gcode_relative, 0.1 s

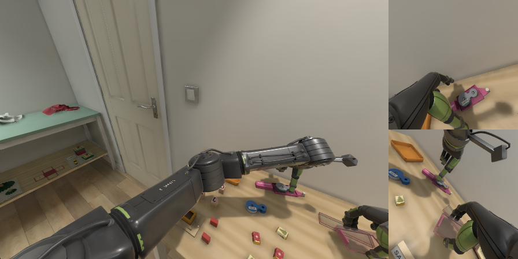R 505 -193 78, 0 0 -100, 93 38 0, 49, tips 15 16 124, 24 80 125, 6 80 125, -10 43 55, -22 42 50. L 633 -11 78, 0 -1 -100, -92 -39 1, 96, tips 15 12 123, 24 -103 125, 6 -105 125, -10 -40 66, -22 -39 60. Base. Camera 98 51 498, 73 52 -46, 58 -82 0

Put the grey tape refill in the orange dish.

T1 G91 G1 X0.0 Y0.0 Z0.0 A0.0 B0.0 C0.0 S34.0
T2 G91 G1 X2.4 Y0.2 Z-7.6 A0.0 B0.0 C0.0 S79.9
T2 M100 (thumb) 0.0 -5.6 0.5
T2 M100 (index) -0.2 6.8 0.2
T2 M100 (middle) 0.0 6.2 0.0
